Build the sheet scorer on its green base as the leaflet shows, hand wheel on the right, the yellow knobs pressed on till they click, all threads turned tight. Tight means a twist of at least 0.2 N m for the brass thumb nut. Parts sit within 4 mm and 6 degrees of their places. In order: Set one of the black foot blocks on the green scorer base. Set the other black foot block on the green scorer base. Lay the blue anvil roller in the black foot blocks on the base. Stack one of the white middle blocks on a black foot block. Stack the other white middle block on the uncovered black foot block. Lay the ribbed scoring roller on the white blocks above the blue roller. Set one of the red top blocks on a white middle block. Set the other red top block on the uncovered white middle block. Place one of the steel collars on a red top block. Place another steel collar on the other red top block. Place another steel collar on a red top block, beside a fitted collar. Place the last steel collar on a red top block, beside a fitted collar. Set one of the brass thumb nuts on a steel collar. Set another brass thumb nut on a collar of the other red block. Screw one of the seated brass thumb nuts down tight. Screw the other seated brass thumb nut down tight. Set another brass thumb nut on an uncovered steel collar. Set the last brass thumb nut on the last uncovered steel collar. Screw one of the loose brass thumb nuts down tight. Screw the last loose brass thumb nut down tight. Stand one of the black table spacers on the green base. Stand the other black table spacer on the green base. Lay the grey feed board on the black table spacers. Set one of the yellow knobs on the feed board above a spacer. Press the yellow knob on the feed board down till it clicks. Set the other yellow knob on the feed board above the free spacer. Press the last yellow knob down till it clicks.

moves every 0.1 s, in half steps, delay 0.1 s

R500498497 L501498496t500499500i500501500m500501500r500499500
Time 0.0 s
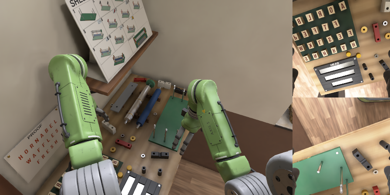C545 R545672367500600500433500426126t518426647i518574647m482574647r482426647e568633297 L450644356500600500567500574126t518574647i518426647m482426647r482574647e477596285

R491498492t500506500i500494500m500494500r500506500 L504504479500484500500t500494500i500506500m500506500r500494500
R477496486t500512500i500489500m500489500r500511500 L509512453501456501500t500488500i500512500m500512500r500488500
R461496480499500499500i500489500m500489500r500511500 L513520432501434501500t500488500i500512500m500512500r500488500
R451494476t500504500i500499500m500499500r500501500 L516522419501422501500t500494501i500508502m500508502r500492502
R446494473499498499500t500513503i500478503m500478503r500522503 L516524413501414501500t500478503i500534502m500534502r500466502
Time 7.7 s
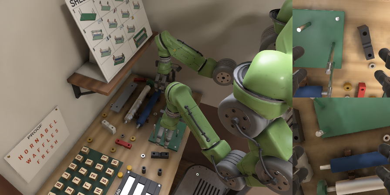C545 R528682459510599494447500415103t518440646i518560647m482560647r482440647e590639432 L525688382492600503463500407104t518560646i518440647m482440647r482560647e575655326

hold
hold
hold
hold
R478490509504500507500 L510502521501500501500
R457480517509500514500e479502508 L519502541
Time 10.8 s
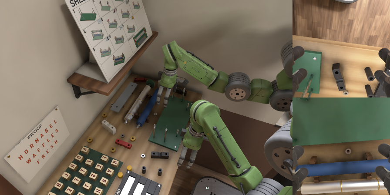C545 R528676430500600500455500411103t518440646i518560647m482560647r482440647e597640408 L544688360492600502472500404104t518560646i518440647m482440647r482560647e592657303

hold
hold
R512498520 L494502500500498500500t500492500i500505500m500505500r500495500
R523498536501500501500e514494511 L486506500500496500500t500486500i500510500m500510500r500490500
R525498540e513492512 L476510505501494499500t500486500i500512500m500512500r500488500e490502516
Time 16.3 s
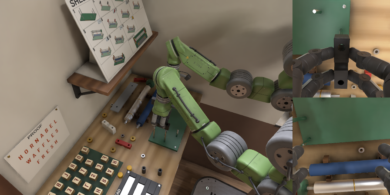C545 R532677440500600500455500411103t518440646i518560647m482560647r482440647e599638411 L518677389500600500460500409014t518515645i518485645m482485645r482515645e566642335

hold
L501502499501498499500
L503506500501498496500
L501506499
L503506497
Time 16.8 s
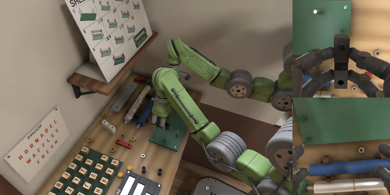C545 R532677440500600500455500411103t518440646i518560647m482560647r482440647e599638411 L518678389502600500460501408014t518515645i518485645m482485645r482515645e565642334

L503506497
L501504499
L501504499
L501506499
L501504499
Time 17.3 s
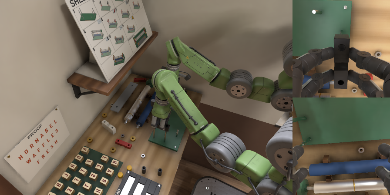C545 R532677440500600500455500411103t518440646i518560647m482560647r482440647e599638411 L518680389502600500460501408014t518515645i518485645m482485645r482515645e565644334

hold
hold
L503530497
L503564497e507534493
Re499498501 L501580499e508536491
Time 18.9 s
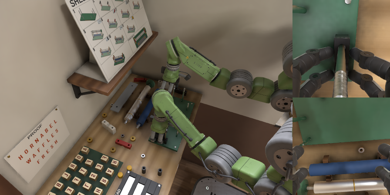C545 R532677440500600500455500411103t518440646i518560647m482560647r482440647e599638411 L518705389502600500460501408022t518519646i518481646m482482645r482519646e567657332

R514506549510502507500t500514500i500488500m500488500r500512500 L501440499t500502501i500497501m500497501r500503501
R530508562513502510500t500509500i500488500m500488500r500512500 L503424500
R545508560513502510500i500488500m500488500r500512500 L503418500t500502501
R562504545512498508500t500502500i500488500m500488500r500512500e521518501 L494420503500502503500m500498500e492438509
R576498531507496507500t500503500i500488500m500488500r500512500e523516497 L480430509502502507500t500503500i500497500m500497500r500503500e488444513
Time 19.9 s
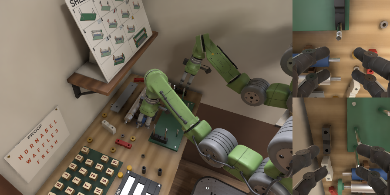C545 R557679464486598512460505409047t518465647i518527647m482527647r482473647e619647409 L501683396487599506456500410033t518525647i518476647m482476646r482524647e560643338

R507554537503506497500t500512500i500495500m500495500r500505500 L409534521509510531500
R496556524503508494500t500503500i500495499m500495499r500505499 L410536516506512531500
R493552516503508494500t500508497i500483495m500483495r500517495 L408534512506514531500
R496550510503508494500t500503500i500499500m500499500r500501500 L408534509504516528500
R496544507503508494500t500508498i500492497m500492497r500508497 L414532509502516527500
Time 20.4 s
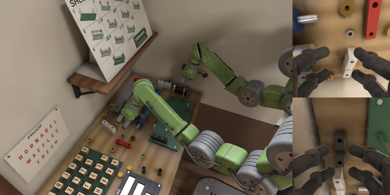C545 R558694472490598514456508411020t518478645i518514645m482514645r482486645e619651411 L474692401463592513447491416033t518525647i518476647m482476646r482524647e553651341

R497526503t500498501i500507502m500507502r500493502 L431526509502512521500
Rt500499501 L451522505503508514500
L475512501503504508500
hold
hold
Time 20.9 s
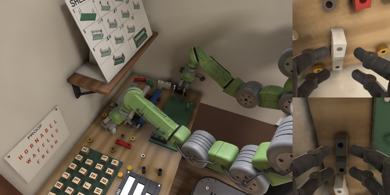C545 R558699473492599515453510412024t518479646i518519646m482519646r482481646e618654412 L460698403453587516442484420033t518525647i518476647m482476646r482524647e548652342

hold
hold
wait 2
R500498497 L501498499
hold
hold
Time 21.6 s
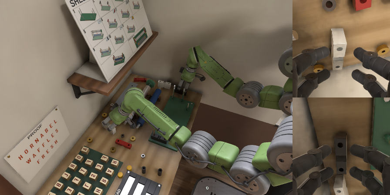C545 R558699473492599515454510412024t518479647i518520646m482520646r482480646e618654412 L460698403453586517442484420033t518525647i518476647m482476646r482524647e548653342

hold
R504516498500502500500 L499508501497502492500
R506534500 L496518502494502483500
R501538501501502499500 L493524502491500480500
R500532503t500503500i500498501m500498501r500502501 L494524503490500479500
R499522501t500505500i500496501m500496501r500504501 L496518502492500482500
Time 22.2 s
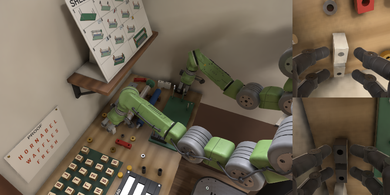C545 R558705473493599516452510413024t518479647i518520646m482520646r482480646e618656411 L459702403462591513440487421033t518525647i518476647m482476646r482524647e543648346

R501510499t500505500r500504500 L497514500494500486500t500497500i500503500m500502500r500497500
R503502497t500505500i500494500m500494500r500506500 L499508499496500490500t500492500i500509500m500508500r500492500
Rt500503499i500494498m500494498r500506498 L500502497497500494500t500493500i500506500m500506500r500494500
Rt500512495i500482492m500482492r500518492 Lt500494498i500510497m500510497r500491497
R501500499t500520490i500471485m500471485r500529485 L501500499t500498500i500502500m500501500r500498500
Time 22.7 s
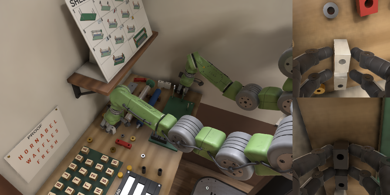C545 R558708474493598516452511413017t518484647i518517647m482516647r482484647e618657411 L458705404473596508439490422021t518518647i518481647m482481646r482519647e536641350

R501496499t500522489i500468483m500469483r500532483 Lt500498500i500502500m500504500r500496500
R501492499i500469483 Lt500494498i500508497m500507498r500493498
R501482499m500469483r500530484e496504504 L503496497503500503500t500486494i500521491m500520492r500480492e499496501
R501476499 L504494496504500507500t500479489i500531483m500530484r500470484e511506491
Rr500529484 L507486496507500515500i500530484e528528482
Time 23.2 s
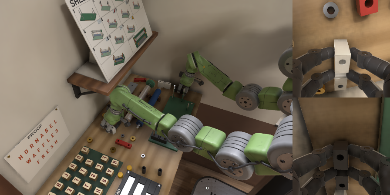C545 R558707474493599516452511413014t518485646i518515646m482515646r482486646e618657411 L458706404473596509439490422015t518516646i518484646m482484646r482515646e536641350

R501494499 L507482496510500521500i500529485r500472485e539542474
L507486496507500515500e525530482
hold
Lt500481491
hold
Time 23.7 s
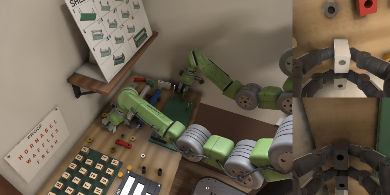C545 R558704474493598516452511413014t518485646i518515646m482515646r482486646e618657412 L460703403462591514440487421014t518515645i518485645m482485646r482514645e543648345

hold
hold
R503496497 L501494496
R503496497
hold
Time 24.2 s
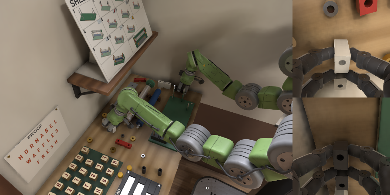C545 R558705474493599516452511413014t518485646i518515646m482515646r482486646e618657412 L459703403462591514440487421014t518515645i518485645m482485646r482514645e543648345

hold
R507472490500498500500
R514446480500496500500 L503498497
R514428477501494501500
R509418476500494500500t500522489m500474485r500525486
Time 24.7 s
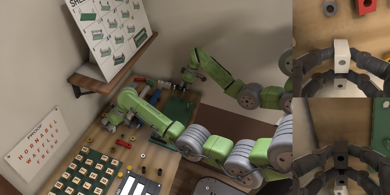C545 R560697471493598516454511412014t518485646i518515646m482512645r482488645e619655410 L459703403462591514440487421014t518515645i518485645m482485646r482514645e543648345

R498410473499496501500
R485412469497496503500
R468434458496496502500
R456462447496496502500e479484499
R462488450497496500500e483504498 Le499500501
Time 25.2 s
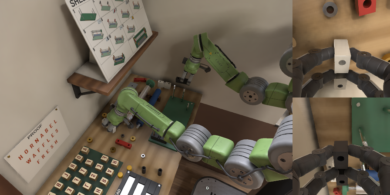C545 R556677462490599514458509410014t518485646i518515646m482512645r482488645e618646410 L459702403462591514440487421014t518515645i518485645m482485646r482514645e543648345

R476502461501498499500
R491504478
hold
hold
Rm500474486r500525487
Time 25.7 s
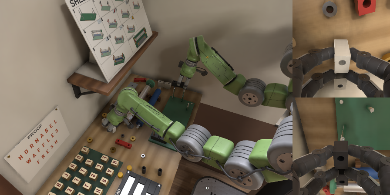C545 R551677456491599514459509409014t518485646i518515646m482512645r482488645e616647408 L459702403462591514440487421014t518515645i518485645m482485646r482514645e543648345

hold
hold
R504496496500498508500
R507494496502496518500
R507496498503498520500
R507498498502498516500
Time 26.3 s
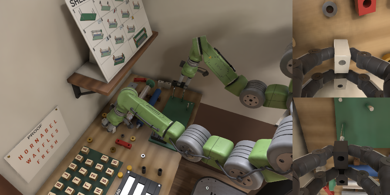C545 R551676455484598514459507409014t518485646i518515646m482512645r482488645e618650407 L459703403462591514440487421014t518515645i518485645m482485646r482514645e543648345

hold
R501500499
hold
hold
R503502497501502501500
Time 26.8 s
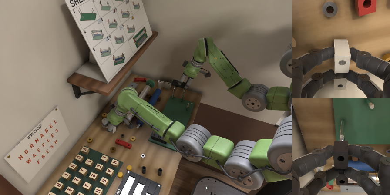C545 R552677456477596515460504408014t518485646i518515646m482512645r482488645e621653406 L459703403462591514440487421014t518515645i518485645m482485646r482514645e543648345

R503506497
R503506497
R501504499
R501504499t500522488i500469483r500524488
R501506499
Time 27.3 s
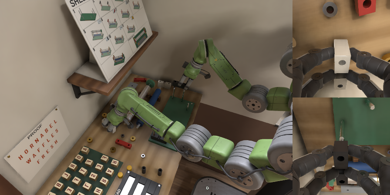C545 R552678455477596515459505409014t518485646i518515646m482512645r482488645e621654405 L459702403462591514440487421014t518515645i518485645m482485646r482514645e543648345

R501506499 Lm500529483
R501508499
hold
hold
hold
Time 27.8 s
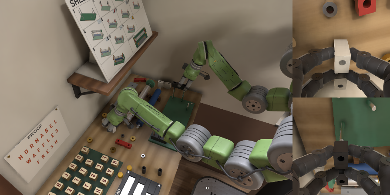C545 R552680456477596515459505409013t518485646i518515646m482512645r482489645e622655405 L459702403462591514440487421014t518515645i518485645m482485645r482514645e543648345

R503530497
R501562499
R501580499
R501582499
R501572499
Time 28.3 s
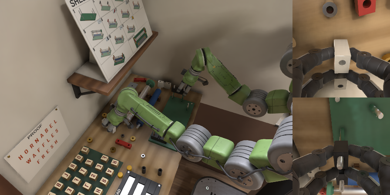C545 R552691455477596515459505409013t518485645i518515646m482512645r482489645e624660403 L459702403462591514440487421014t518515645i518485645m482485645r482514645e543648345

R501556499t500517492i500475487m500480490r500518491
R501532499t500506498i500491497m500493498r500506498
R501510499t500499500i500501500m500501500r500499500
Rt500499500i500501500m500502500
R501500499t500498500i500501500m500503500r500497500
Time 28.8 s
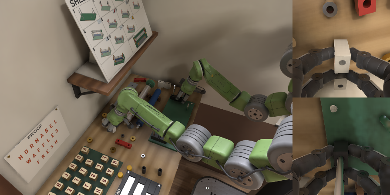C545 R552704455477596515459505409016t518484646i518516646m482512646r482488646e626665402 L459702403462591514440487421014t518515645i518485645m482485645r482514645e543648345

Rt500498500i500502500m500504500r500497500
Rt500495500i500505500m500508501r500491501
Rt500495500m500508501r500489501
Rr500490501
R501494499t500499501r500496501
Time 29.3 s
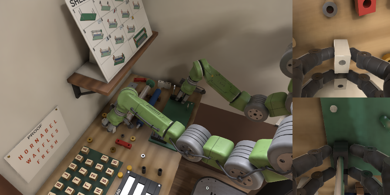C545 R552704455477596515459505409026t518479646i518521647m482519646r482481646e626665402 L459703403462591514440487421014t518515645i518485645m482485645r482514645e543648345

R501470499r500499500
R501442499
R501424499e486468512 Le499500501
R501418499
R500418497501498499500
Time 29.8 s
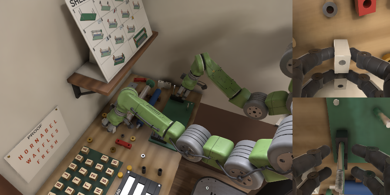C545 R552693455476596515459505409028t518478647i518522647m482522646r482477646e625661403 L459703403462591514440487421014t518515645i518485645m482485645r482514645e543648345

R493422493503490497500t500497500i500502500m500503500r500498500
R464448480506466494500t500492500i500508500m500508500r500492500
R434480465511440491500t500490500i500510500m500510500r500490500
R421502458514430488500r500492500
R420514459514428488500
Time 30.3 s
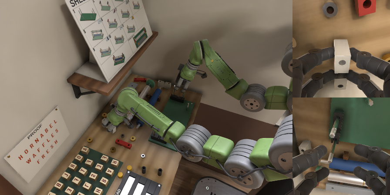C545 R544678451477596515483511402040t518471647i518528647m482528646r482472646e618652406 L459702403462591514440487421014t518515645i518485645m482485645r482514645e543648345

R424522464512426490500
R430526466511426491500
R431532471513428493500 Li500528486m500529484r500472484
R430534472514428491500
R431538473512428490500
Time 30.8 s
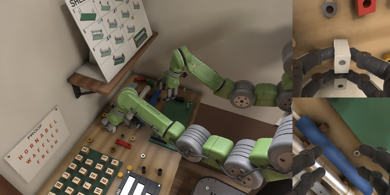C545 R524684441479597511551520416049t518468647i518532647m482532646r482468646e605650408 L459702403462591514440487421014t518515645i518485645m482485645r482514645e543648345

R434540476511432491500
R450538483508444494500
R469530489506458497500
R486518495503478500500
hold
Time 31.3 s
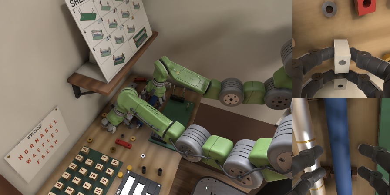C545 R508694436482598508589520459049t518468647i518532647m482532646r482468646e593647408 L459703403462591514440487421014t518515645i518485645m482485645r482514645e543648345

hold
hold
hold
hold
R501498501
R501500501
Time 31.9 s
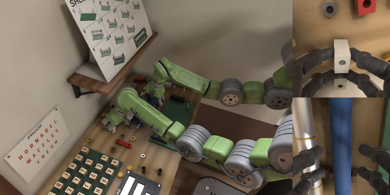C545 R508695435481598508590521461049t518468647i518532647m482532646r482468646e593648408 L459703403462591514440487421014t518515645i518485645m482485645r482514645e543648345

hold
R503498500
hold
hold
R500516500
R499534501501498499500
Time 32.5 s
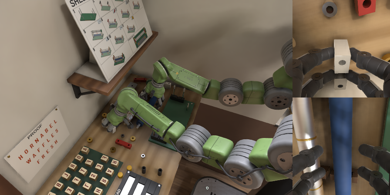C545 R508695436481598508590521461049t518468647i518532647m482532646r482468646e593648409 L459703403462591514440487421014t518515645i518485645m482485645r482514645e543648345

R499538501
R497532500t500504500i500497500m500497500r500503500
R497520500t500509500i500491500m500492500r500508500
R500510500t500506500i500495500m500495500r500505500
Rt500511497i500484496m500485496r500516496
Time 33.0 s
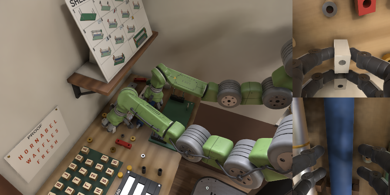C545 R507704436482598509590520462043t518471647i518530647m482530646r482470646e592650409 L459703403462591514440487421014t518515645i518485645m482485645r482514645e543648345

Rt500501500i500498500m500499500r500501500
Rm500496501r500500501
Rt500513496i500481494m500483495r500518495
R501496499t500529487i500462481m500463482r500538482
R501492499t500539478i500450467m500451468r500550467
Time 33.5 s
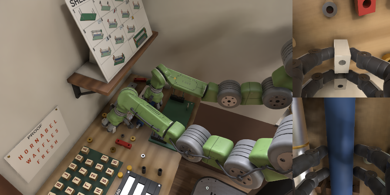C545 R507704436481598509590520462032t518476647i518524646m482523646r482475646e592651409 L459702403462591514440487421014t518515645i518485645m482485645r482514645e543648345

R501484499t500537479r500549468
R501474499r500547470
R503470500t501535481
R503470500
R501480499
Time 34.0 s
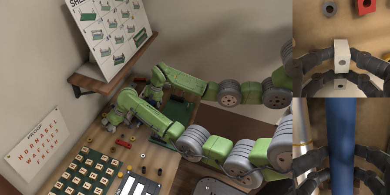C545 R507701437481598508590520462028t518479645i518523646m482523646r482478645e592650409 L459703403462591514440487421014t518515645i518485645m482485645r482514645e543648345

R501490499
hold
hold
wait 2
R503494497
R503494497
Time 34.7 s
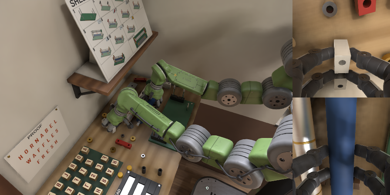C545 R507699436481598508590520462028t519479645i518523646m482523646r482478645e592649409 L459703403462591514440487421014t518515645i518485645m482485645r482514645e543648345

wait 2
R512470490e506486497 Le497500503
R525444480501498499500e513478493 Le497502503
R536432471501498496500
R546432464500498494500
R549434461500498492500
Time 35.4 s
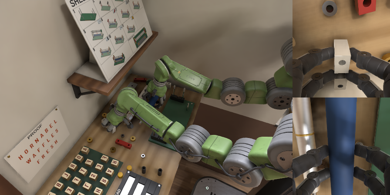C545 R511690433482598508591519463028t519479645i518523646m482523646r482478645e595646407 L459702403462591514440487421014t518515645i518485645m482485645r482514645e543649345

R551440458498500490500
R558456456497500492500
R564476459497500492500t499534481m500452467r500546471
R556498470497502492500e535506486
R541512481497502494500
